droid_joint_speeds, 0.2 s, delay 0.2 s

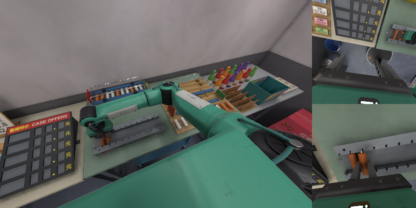R joints 70 0 -91 92 -110 90 93, 455 142 895, 0 0 -100, -1 -100 0, 21. L joints 19 104 -1 132 112 -94 41, 352 414 1173, 0 0 -100, 0 -100 0, 110. Torso joints 689. Base. Head -22 50. Camera 126 -26 1475, 59 -24 -77, -37 -93 0

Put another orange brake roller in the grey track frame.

[0.00, 0.00, 0.00, 0.00, 0.00, 0.00, 0.00, 0.89, 0.00, 0.00, 0.00, 0.00, 0.00, 0.00, 0.00, 0.00, 0.000, 0.000, 0.000, 0.00, 0.00, 0.00]
